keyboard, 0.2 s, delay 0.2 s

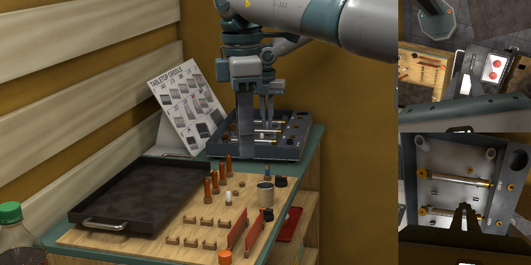R 211 611 1922, 0 100 0, 96 0 -28, 12. L 62 329 908, 0 100 0, 3 0 -100, 28. Base. Camera 1528, -2 31 95, 100 6 0

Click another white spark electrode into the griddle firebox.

R> f5 x11
